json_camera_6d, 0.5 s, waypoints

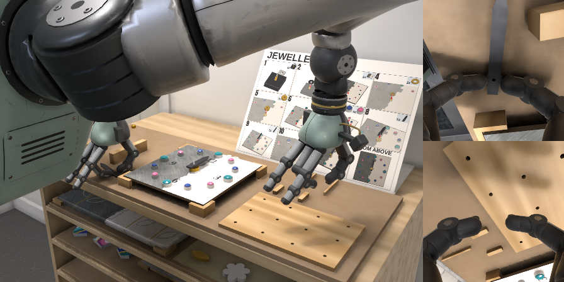R 205 82 807, 1 93 37, -88 18 -43, 23, tips 0 -21 129, 23 98 134, 0 19 131, -23 103 129. L -235 81 1043, 1 93 36, 78 -23 58, 13, tips 0 16 129, 23 -103 129, 0 -14 131, -23 -103 129. Base. Camera 465, -1 -93 -36
{"right": {"position": [0.205, 0.082, 0.807], "rotation": [0.467, 0.326, -0.822, -0.884, 0.179, -0.431], "gripper": 0.023, "thumb": [0.000, -0.021, 0.129], "index": [0.023, 0.098, 0.134], "middle": [0.000, 0.019, 0.131], "ring": [-0.023, 0.103, 0.129]}, "left": {"position": [-0.235, 0.081, 1.043], "rotation": [-0.622, -0.278, 0.732, 0.783, -0.231, 0.577], "gripper": 0.013, "thumb": [0.000, 0.016, 0.129], "index": [0.023, -0.103, 0.129], "middle": [0.000, -0.014, 0.131], "ring": [-0.023, -0.103, 0.129]}, "base": [0.000, 0.000, 0.000]}

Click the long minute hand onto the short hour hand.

{"right": {"position": [0.205, 0.082, 0.807], "rotation": [0.467, 0.325, -0.822, -0.884, 0.179, -0.431], "gripper": 0.023, "thumb": [0.000, -0.022, 0.130], "index": [0.023, 0.102, 0.130], "middle": [0.000, 0.020, 0.131], "ring": [-0.023, 0.102, 0.129]}, "left": {"position": [-0.235, 0.071, 1.039], "rotation": [-0.622, -0.278, 0.732, 0.783, -0.228, 0.578], "gripper": 0.000, "thumb": [0.000, 0.013, 0.127], "index": [0.023, -0.099, 0.132], "middle": [0.000, -0.009, 0.128], "ring": [-0.023, -0.097, 0.134]}, "base": [0.000, 0.000, 0.000]}
